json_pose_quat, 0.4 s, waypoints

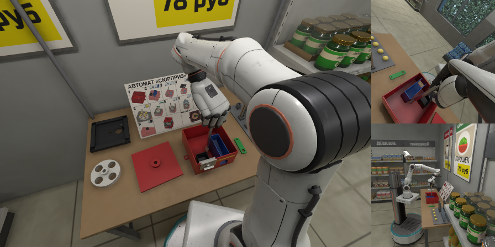R 445 147 230, 1 0 -100, -63 -78 -1, 0, tips 14 54 175, 23 80 177, 9 62 97, -14 58 85, -30 57 77. Base. Camera 16 172 722, 63 12 -77, 19 -98 0
{"arm": {"position": [0.445, 0.147, 0.230], "rotation": [0.002, -0.943, 0.332, -0.006], "gripper": 0.000, "thumb": [0.014, 0.054, 0.175], "index": [0.023, 0.080, 0.177], "middle": [0.009, 0.062, 0.097], "ring": [-0.014, 0.058, 0.085], "little": [-0.030, 0.057, 0.077]}, "base": [0.000, 0.000, 0.000]}

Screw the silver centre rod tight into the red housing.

{"arm": {"position": [0.448, 0.148, 0.230], "rotation": [0.005, -0.740, 0.673, 0.000], "thumb": [0.026, 0.070, 0.170], "index": [0.025, 0.065, 0.171], "middle": [0.009, 0.062, 0.091], "ring": [-0.014, 0.059, 0.081], "little": [-0.030, 0.059, 0.073]}}
